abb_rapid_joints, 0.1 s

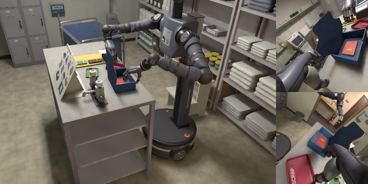R joints 57 49 -53 100 99 -78 -47, 496 -172 974, 0 2 -100, 2 100 2, 76, tips 15 2 125, 21 93 126, 4 93 126, -12 93 122, -28 94 107. L joints 27 69 -22 119 78 -57 -1, 497 272 1006, 14 -11 -98, -78 59 -18, 52, tips 15 -13 124, 21 -80 126, 3 -81 125, -13 -81 122, -27 -83 109. Torso joints 708. Base. Camera 942 1464 1748, -32 -77 -55, -93 37 2
T_ROB_R: MoveAbsJ [57.5,49.3,-52.5,99.7,98.9,-77.7,-47.1], vmax, fine, tool0;
T_ROB_R: g_MoveTo 76.4;
T_ROB_R: Set_thumb [15.0,1.8,124.9];
T_ROB_R: Set_index [20.9,93.4,126.1];
T_ROB_R: Set_middle [4.4,92.9,125.6];
T_ROB_R: Set_ring [-12.5,93.2,121.7];
T_ROB_R: Set_little [-27.8,94.1,107.4];
T_ROB_L: MoveAbsJ [26.8,69.0,-21.6,119.3,77.5,-57.4,-0.9], vmax, fine, tool0;
T_ROB_L: g_MoveTo 52.4;
T_ROB_L: Set_thumb [14.8,-12.9,124.2];
T_ROB_L: Set_index [20.6,-80.2,125.6];
T_ROB_L: Set_middle [3.5,-80.5,125.1];
T_ROB_L: Set_ring [-12.7,-80.9,121.7];
T_ROB_L: Set_little [-27.3,-82.9,109.3];
Set_torso [707.9];
Set_base [0.0,0.0,0.0];

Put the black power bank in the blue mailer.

T_ROB_R: MoveAbsJ [56.3,53.8,-49.9,95.3,102.7,-80.8,-55.0], vmax, fine, tool0;
T_ROB_R: g_MoveTo 67.1;
T_ROB_R: Set_thumb [15.0,12.0,125.3];
T_ROB_R: Set_index [20.9,88.5,126.0];
T_ROB_R: Set_middle [4.3,90.6,125.6];
T_ROB_R: Set_ring [-12.5,93.0,121.7];
T_ROB_R: Set_little [-27.9,94.1,107.6];
T_ROB_L: MoveAbsJ [26.8,69.0,-21.6,119.4,77.5,-57.5,-0.9], vmax, fine, tool0;
T_ROB_L: g_MoveTo 52.2;
T_ROB_L: Set_thumb [14.9,-12.8,124.1];
T_ROB_L: Set_index [20.6,-80.4,125.6];
T_ROB_L: Set_middle [3.5,-80.6,125.0];
T_ROB_L: Set_ring [-12.7,-81.0,121.7];
T_ROB_L: Set_little [-27.3,-83.0,109.3];
